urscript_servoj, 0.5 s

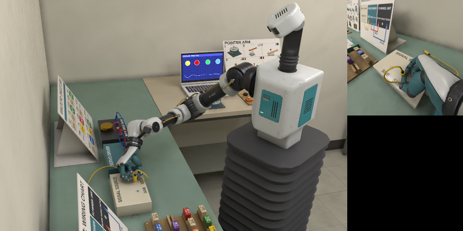R joints -1 46 107 70 -50 25, 472 -311 53, 8 64 -76, 99 -11 2, 2, tips 19 34 107, 19 57 107, 7 45 63, -10 43 56, -22 42 51. Torso joints 350. Base. Camera 1221 642 977, -63 -63 -46, -72 69 4
servoj([-0.0226, 0.8107, 1.8660, 1.2133, -0.8658, 0.4389])
rq_move(249)
set_thumb([0.019, 0.034, 0.107])
set_index([0.019, 0.057, 0.107])
set_middle([0.007, 0.045, 0.063])
set_ring([-0.010, 0.043, 0.056])
set_little([-0.022, 0.042, 0.051])
set_torso([0.350])
set_base([0.000, 0.000, 0.0000])

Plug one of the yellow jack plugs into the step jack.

servoj([-0.0300, 0.8206, 1.8778, 1.2105, -0.8685, 0.4546])
rq_move(255)
set_thumb([0.020, 0.056, 0.094])
set_index([0.023, 0.037, 0.094])
set_ring([-0.010, 0.044, 0.056])
set_base([0.000, 0.000, 0.0001])
